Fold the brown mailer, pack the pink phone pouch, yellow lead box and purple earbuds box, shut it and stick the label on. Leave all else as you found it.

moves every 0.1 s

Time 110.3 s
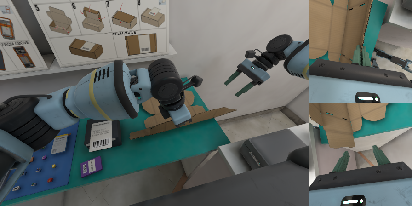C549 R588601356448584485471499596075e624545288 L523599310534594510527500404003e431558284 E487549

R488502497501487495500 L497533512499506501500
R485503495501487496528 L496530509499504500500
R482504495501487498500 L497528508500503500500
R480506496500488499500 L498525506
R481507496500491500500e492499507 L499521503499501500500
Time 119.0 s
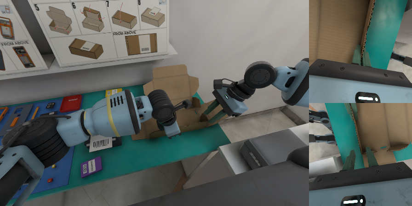C549 R552608321462592493479499598031e634545276 L522625314534594507520500402003e432572280 E487549

R478533495500499494489
R485532497
R490526498500500499470
R495515499
hold
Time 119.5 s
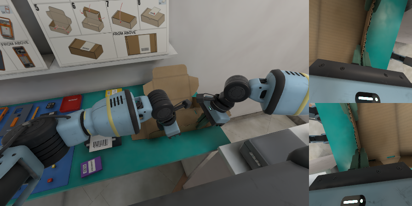C549 R546620320466594493479500598003e627549284 L522625314534594507521500402003e431572280 E487549

R499503500 L500503500
hold
hold
L500503500499500500517
hold
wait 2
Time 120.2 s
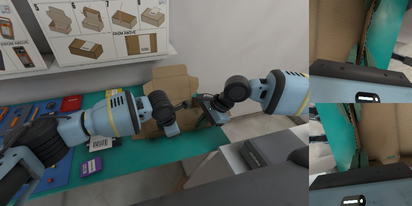C549 R546620320466594493479500598003e627549284 L522626314534594507521500402020e432573280 E487549

L497490501500500501507
L492472502500499502500
L485461505499500502514
L478463509499502501500
L470470516500505498524e474483500
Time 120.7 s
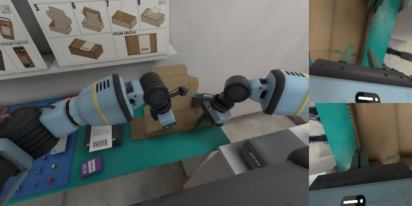C549 R546620320466594493479500598003e627549284 L514610317532594506519499402047e427565282 E487549

L460477524501508494500
L453484529501511491534
L451493531501514491500
L451503533501516491532
L453512534500518492500
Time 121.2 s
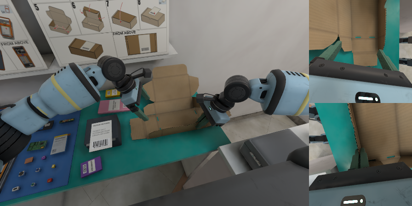C549 R546620319466594493479500598003e627549284 L489606333547588497494499400109e411564277 E487549

L467521528500515495500
L493528515
L510531505501502500500
L513531500
L511522490e500509496
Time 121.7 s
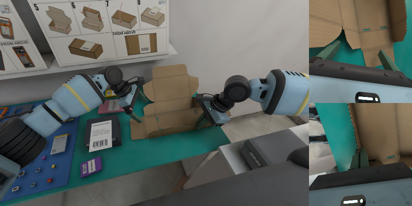C549 R546620319466594493479500598003e627549284 L487620337550586491484500401110e417571277 E487549

L511508471500501500500e484507492
L511498459e476507488
L511497454e477508488
L513497466499494500500
L514499484499483500500
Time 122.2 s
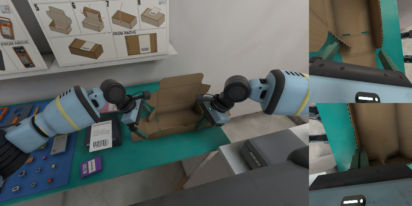C549 R546620319466594493478500597003e627549284 L493620319550587495491500400110e407574272 E487549

L514499499499476500486
L512499507499475499500
L508500511500482499466
L504500513500492500500
L502500511500498500477
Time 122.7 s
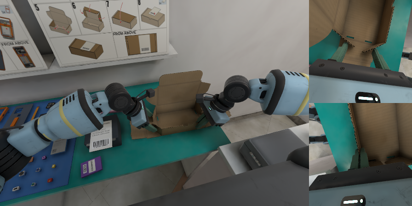C549 R546620320466594493480499598003e627549284 L497620324549587511522500402063e407576272 E487549

hold
L500500502
hold
L506501502
L515501505
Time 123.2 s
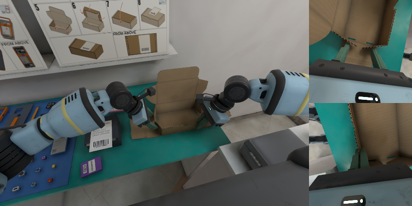C549 R546620320466594494480499598003e627549284 L499620325549587511522500402060e409576272 E487549

L521501508500500500506
L523500511
L521500512500500500514
L519500511e520495508
L514500509
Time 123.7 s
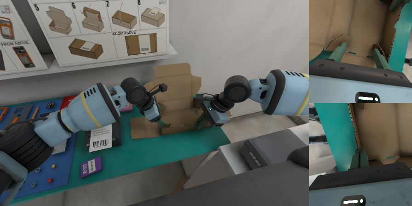C549 R546621320466594494480499598003e627549284 L509620330549587511522500402076e420575277 E487549

L507500506
L502500504500500499533
L501500502
hold
hold
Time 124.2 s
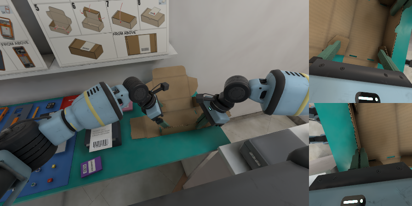C549 R546621320466594494480499598003e627549284 L510620331549586511522500402108e422574278 E487549

L496494496499500504468
L488484487497500512500
L483476490496500519490
L481473502495500524500
L484479513493498525522
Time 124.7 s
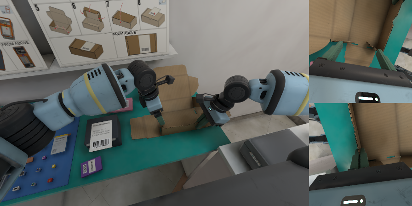C549 R546621320466594494479499598003e627549284 L503609330522597505523500403103e425563282 E487549

L490492519493495524500
L495506517495494519500
L497516510
L499517501
L501510493
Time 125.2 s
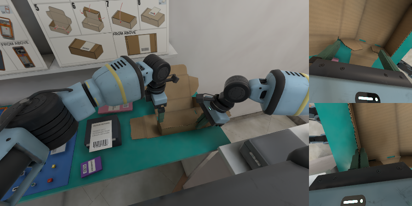C549 R546620320466594493479499598003e627549284 L501613334501600500529500404110e441557284 E487549

L503501489500500500500
L503498487e494498501
L503498489499500500467e496497501
hold
hold
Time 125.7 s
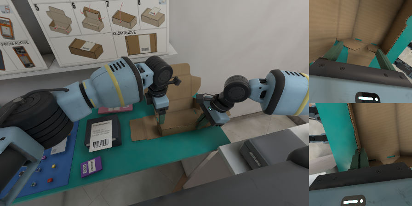C549 R546620319466594493478499598003e627549284 L502612330500600500529500404086e439556285 E487549

hold
hold
hold
L501503497499500500496
L502503493
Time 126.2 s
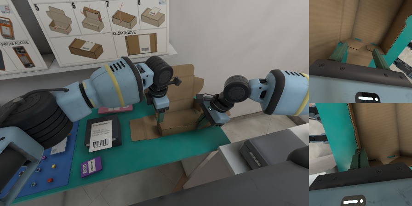C549 R546620319466594493478499598003e627549284 L502612329500600500529500404072e439556285 E487549

L502504492499500500496
L502506492
L501507494499500499497
L500507497
L500507499
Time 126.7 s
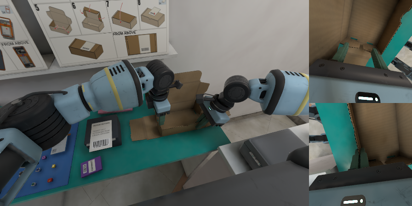C549 R546620320466594493478499598003e627549284 L503613326500600501529501404065e437557285 E487549

hold
hold
hold
Re500495501
Re497489504
Re496486505
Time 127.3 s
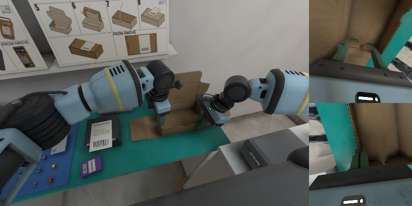C549 R546620320466594493478499598003e627546285 L503613326500600501529501404065e437557285 E487549

Re497486504
Re495487505
Re495485505
Re495483505
Re493484506
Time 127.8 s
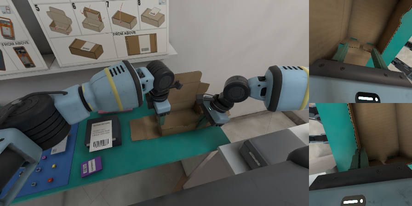C549 R546620320466594493478499598003e625538287 L503613326500600501529501404065e437558285 E487549

R500504500e493484506
Re492483506 Le501502500
hold
hold
hold
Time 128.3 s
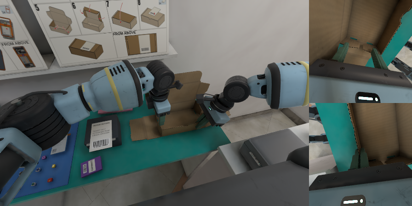C549 R546620320466594494478499598003e622532289 L503613326500600501529501404065e437557285 E487549

R501504500499501499517
hold
hold
hold
R500499501499500500504
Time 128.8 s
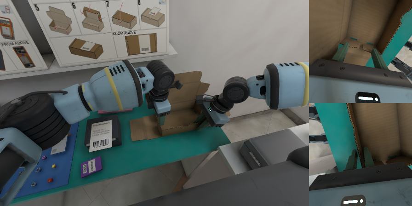C549 R546621319466594493479500598024e622532289 L503613326500600501529501404065e437557285 E487549

R503486503499500501500 L499506501499500500500
R509470505499500502500e518505482
R516466509498505504500e523512476
R523472512496513505490e522512474
R529480517493524506500
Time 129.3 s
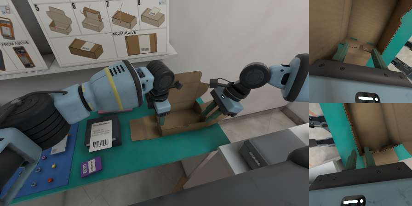C549 R554607324459591494492503600017e630536280 L503613326500600501529501404066e437557285 E487549

R535486521491533507484
R538489523490538507500
R539490524490539507495
R538495524489538508500
R535501524487537508500
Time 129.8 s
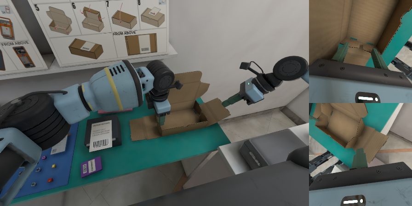C549 R574602335448585510557525578000e640542265 L503613326500600501529501404066e437557285 E487549

R532510524485537509500
R528517525485536509500
R523524522485532509500
R518528519487528508500
R509534513491519506500
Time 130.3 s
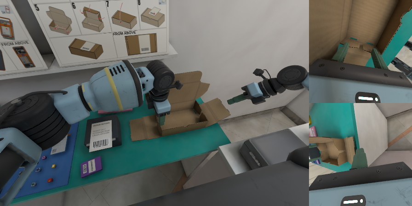C549 R587614346444580521583551525000e639544265 L503613326500600501529501404066e437557285 E487549

R500538505495508504500
R489530499498502505500
R481517496499501507500
R482500496499500505500
R488486497
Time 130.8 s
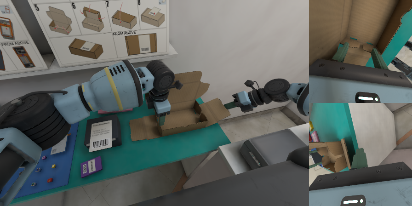C549 R581622345438576520579559519000e637546270 L503613326500600501529501404065e437557285 E487549

R489477498
R487473497500500500522
R486475497
R486481497500500500540
R484489496500499500528
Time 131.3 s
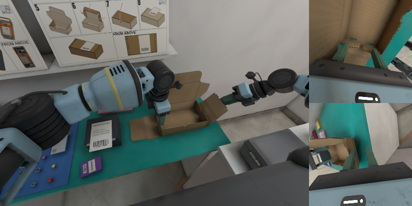C549 R574610344438576521579559519038e639544267 L503613326500600501529501404065e437557285 E487549

R482495496500499500532
R480499496
R480501496500500501506
R478501495
R476501494499500500500
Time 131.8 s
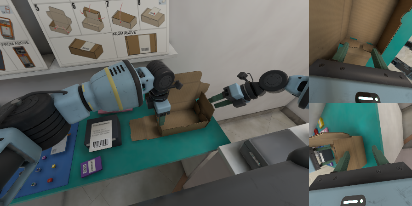C549 R562609341438576520578559519064e638544269 L503613326500600501529501404065e437557285 E487549

R475504494499500500500
R476508495500500501491e495497510
R479508495e493496512
R483507496500499497490
R486506497501499493500
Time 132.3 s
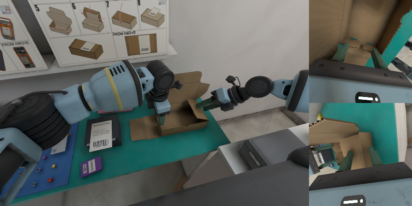C549 R552613338440577520580557520046e634542275 L503613326500600501529501404065e437557285 E487549

R490507497502500490500e493500510
R492508501504501489500e493499511
R494510505507503488500
R495511508510503489500
R495512509511503490497
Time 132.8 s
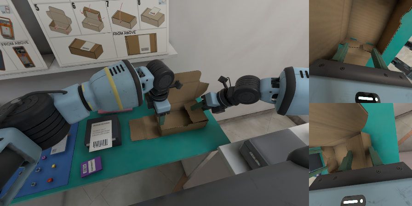C549 R548616340457584533590537523045e630540281 L503613326500600500529500404065e437557285 E487549

R497513509510503491500
R497513509509503491496 L500507501
R498515509509502490500
R499516508509501489490
R501514508509501490500
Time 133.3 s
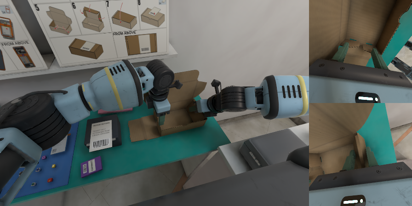C549 R548622344476583550596514524031e625542287 L503613326500600500529500404065e437557285 E487549

R502511506507501491490
R505507506506501492487
R506505505504500493490e493501506
R507506505503500495490e495500504
R508506506502501496490
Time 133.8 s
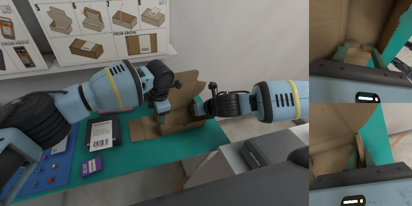C549 R549622345483580558597503525021e623544290 L503613326500600500529500404065e437557285 E487549

R508506505501501497490
R507506505501501497490
R506507506505502498490
R506507507511502500500
R504511505509502500500
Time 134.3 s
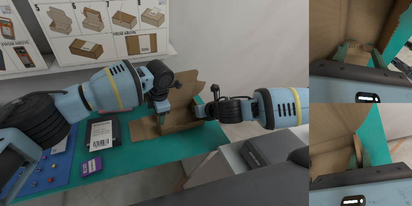C549 R550622347482572567597502525012e624546288 L503613326500600500529500404065e437557285 E487549

R503514504
R503515503500501499500
R503517503499501499497
R503518502
R503520502
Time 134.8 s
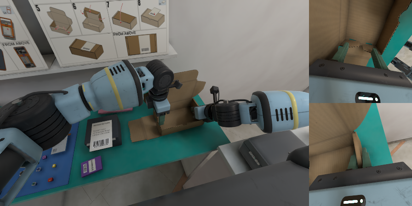C549 R550623347482571568597501525011e624548289 L503613327500600500529500404065e437557285 E487549

R503520502
R503520503
hold
hold
R501510502500498500500 L500504501
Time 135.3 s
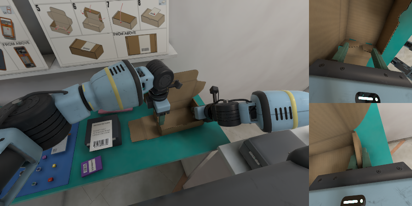C549 R550624347482572567597501525011e624548289 L503613327501600500529500404065e437557285 E487549

R499502501501495500495 L500499501
R499500501502495500500 L500488501
R499499501 L498478501501498499477
R501500501501499501495 L488480496504486496500
Re499499500 L476488492507472492465
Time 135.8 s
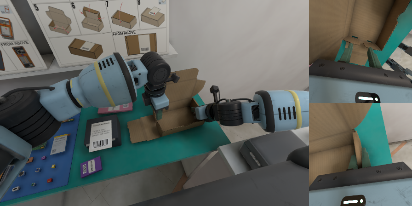C549 R549623346479572566595501530009e624547287 L499605325504600505543502410035e432555284 E487549

R500501500 L470492491509466490500
R500501500501500500500 L470493491509465489479
L471494491508465489500
L471494492506465489493e459508483
R500501500 L471496492504465488500e464508482
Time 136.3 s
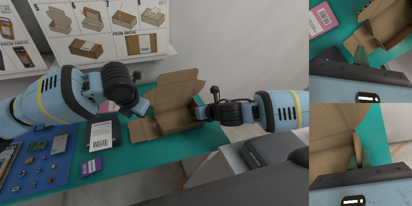C549 R549623346479572566595500530009e625547287 L483601320514595527590500455000e406559277 E487549

L472498493502465487500
R501500500499500503500 L472500493501466486500
R501500501498500507500 L472501493500466486500
R502499501497500512500 L473501493499465486500
R503498501495500515500 L475501494499468487500
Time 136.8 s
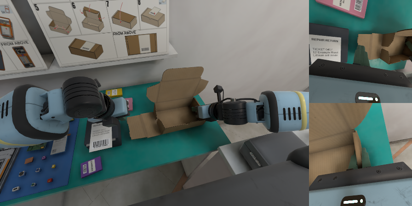C549 R550623346470571563594513530009e627547284 L468601316516591539595475518000e391567265 E487549

R504498502495500516500 L486504497500480492500
R503498501495500515500 L499507501500493497500
R502500501496500511500 L509509503e507502505
R501500501498500507500 L514510505e511502508
L517511506e515505510
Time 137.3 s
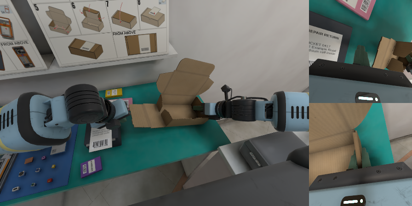C549 R551623347456568559590534528009e632548278 L470605317516590540591471529000e391570263 E487549

L518511505e516506509
R500500499500500499500 L514503503500500499500
R499500500501500498500 L507493502501500498500
R499501499502500496500 L504492502502500495500
R499500499502500493500 L504494501502500493500
